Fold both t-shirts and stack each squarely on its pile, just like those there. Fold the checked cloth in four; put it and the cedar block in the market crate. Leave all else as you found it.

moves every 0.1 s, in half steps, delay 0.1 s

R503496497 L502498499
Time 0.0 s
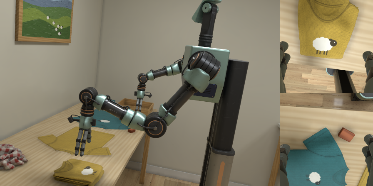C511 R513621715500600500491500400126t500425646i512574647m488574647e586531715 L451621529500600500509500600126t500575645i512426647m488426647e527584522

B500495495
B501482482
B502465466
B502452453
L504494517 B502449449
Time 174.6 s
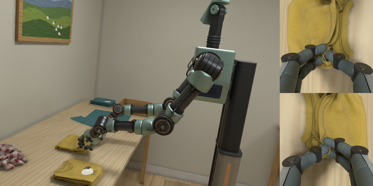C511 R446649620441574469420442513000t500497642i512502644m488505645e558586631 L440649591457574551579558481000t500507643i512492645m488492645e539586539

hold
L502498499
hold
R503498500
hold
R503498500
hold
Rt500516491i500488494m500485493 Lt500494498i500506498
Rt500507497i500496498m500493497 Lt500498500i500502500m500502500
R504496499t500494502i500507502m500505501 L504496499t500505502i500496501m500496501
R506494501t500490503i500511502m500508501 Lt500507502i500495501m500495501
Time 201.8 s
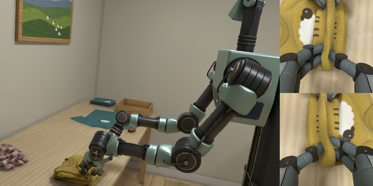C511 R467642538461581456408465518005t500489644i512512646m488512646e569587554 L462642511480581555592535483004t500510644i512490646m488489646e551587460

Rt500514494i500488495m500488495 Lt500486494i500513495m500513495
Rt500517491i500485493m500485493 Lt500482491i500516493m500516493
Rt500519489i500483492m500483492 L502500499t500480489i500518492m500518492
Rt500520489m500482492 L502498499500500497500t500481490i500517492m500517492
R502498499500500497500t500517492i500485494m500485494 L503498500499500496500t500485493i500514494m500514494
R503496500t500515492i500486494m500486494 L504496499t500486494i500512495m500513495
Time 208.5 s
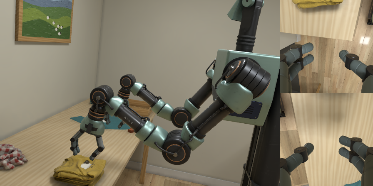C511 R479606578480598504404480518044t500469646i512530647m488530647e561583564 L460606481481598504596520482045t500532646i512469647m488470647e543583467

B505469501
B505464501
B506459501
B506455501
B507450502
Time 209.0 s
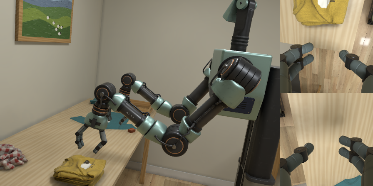C511 R479606596480598504404480518044t500469646i512530647m488530647e562583584 L461606499480598504596520482045t500532646i512469647m488470647e544583486

B508446502
B509442502
B509438502
B509436502
B510432502
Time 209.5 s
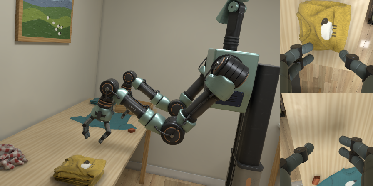C511 R480606624480598504404480517044t500469646i512530647m488530647e562583614 L462606528480598503596520483045t500532646i512469647m488470647e545583516

B511430502
B511427502
B511425502
B511423503
B511424503
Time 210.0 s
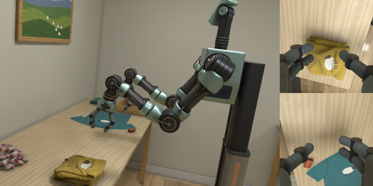C511 R480606661480598503403480516044t500469646i512530647m488530647e563583651 L463606564480598503597520483045t500532646i512469647m488470647e546583554

B511422503
B512422502
B512423502
B512423502
B511422503
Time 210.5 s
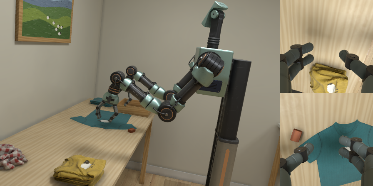C511 R480606700480598503403480516044t500469646i512530647m488530647e563583691 L464606603480598503597520484045t500532646i512469647m488470647e547583594

B511424503
B511426503
B511428502
B510431502
B510433502
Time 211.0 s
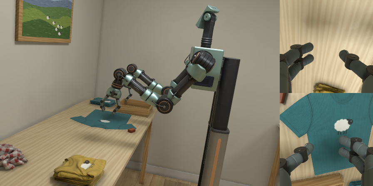C511 R480606735480598503403480515044t500469646i512530647m488530647e563583722 L465606637480598503597520485045t500532646i512469647m488470647e548583624

B509437502
B509438502
B508443502
B508448502
B507451501
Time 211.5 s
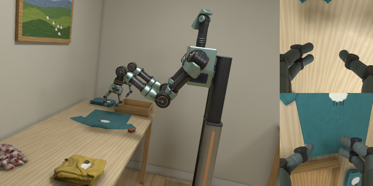C511 R479606767480598503403480514044t500469646i512530647m488530647e563583755 L465606670480598502597520486045t500532646i512469647m488470647e548583657

B507455501
B506461501
L502498496 B505465502
B504470501
B503476501
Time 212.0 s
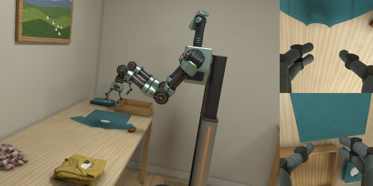C511 R479606790480598503403480513044t500469646i512530647m488530647e562583780 L465606693480598502597520486045t500532646i512469647m488470647e548583682

B503481500
B502486501
B502492500
hold
hold
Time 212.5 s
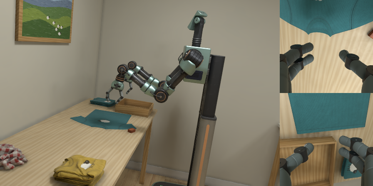C511 R479606798480598502403480513044t500469646i512530647m488530647e562583787 L465606701480598502597520486045t500532646i512469647m488470647e548583689

hold
hold
hold
hold
R504508502499500498500 L504508502499500498500
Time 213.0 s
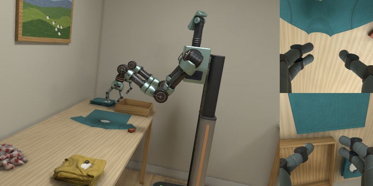C511 R479606797480598503403480513044t500469646i512530647m488530647e562583786 L465606700480598503597520486045t500532646i512469647m488470647e548583688

R506520501499500496500 L505520503499500496500t500499500i500501500m500501500
R510538502499500493500 L511538507499500493500
R511552504500500490500 L513552510500500490500
R511562504500500490500 L513562510500500490500
R511566504498500488500t500501500 L512566511498500488500
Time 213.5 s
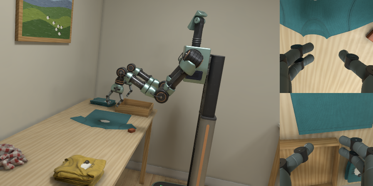C511 R480615798486599502402486514044t500469646i512530647m488530647e564584788 L467615702486599502598514486044t500531646i512470647m488470647e550584689

R510568502498500488500i500499500m500499500 L510566510498500488500
R508568504498500488500 L509566508500500490500
R508568504498500491500 L508568506500500490500
R507568502499500493500 L508570504499500493500
R506570501501500494500 L505568503499500496500
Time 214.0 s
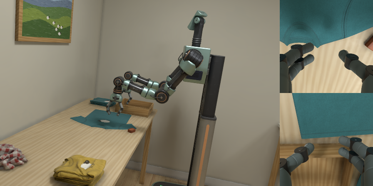C511 R482633799496600501401495514043t500470646i512529647m488529647e564585790 L469633704496600500599504486044t500531646i512470647m488470647e550584689

R506568501499500496500 L505568503499500496500
R504562502 L504562502
R503558500499500498500 L504558502500500497500
R503544500 L504546499
R503528500502500499500 L503530500
